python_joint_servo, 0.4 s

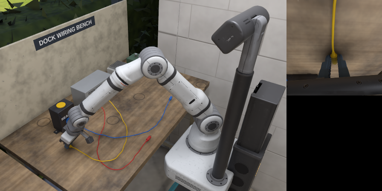R joints -46 35 97 -27 30 56, 544 420 896, 41 9 -91, -19 98 1, 14. Torso joints 437. Camera -219 873 1761, 48 -65 -58, -81 -59 -1
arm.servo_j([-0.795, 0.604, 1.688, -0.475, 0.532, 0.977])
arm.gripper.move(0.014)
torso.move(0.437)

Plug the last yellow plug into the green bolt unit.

arm.servo_j([-0.797, 0.580, 1.683, -0.455, 0.557, 0.954])
arm.gripper.move(0.000)
